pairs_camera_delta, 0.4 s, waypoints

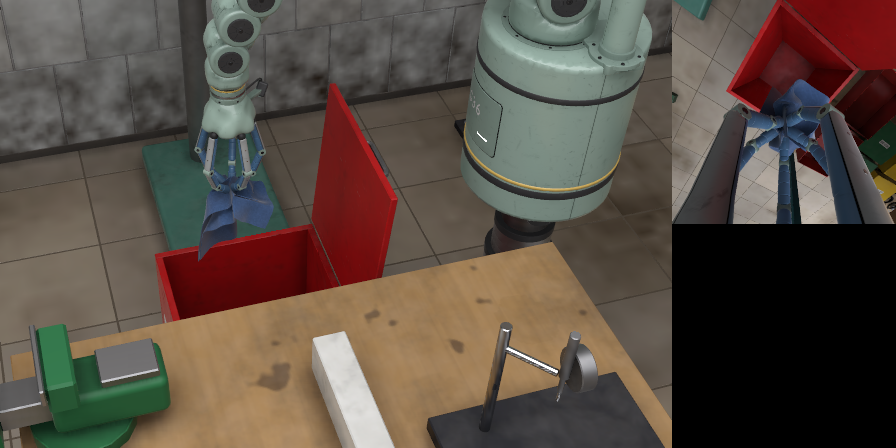R -188 -71 1889, -4 73 68, 0 68 -73, 6, tips 0 -9 191, 10 -3 189, 4 6 188, -7 10 189, -11 -4 188. Camera 2092, 3 -73 -68

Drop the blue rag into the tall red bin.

position x=-1 y=+16 z=+14 grip=+42 thumb thumb_x=+0 thumb_y=+35 thumb_z=-20 index index_x=-42 index_y=+13 index_z=-26 middle middle_x=-24 middle_y=-33 middle_z=-25 ring ring_x=+25 ring_y=-35 ring_z=-26 little little_x=+38 little_y=+12 little_z=-23
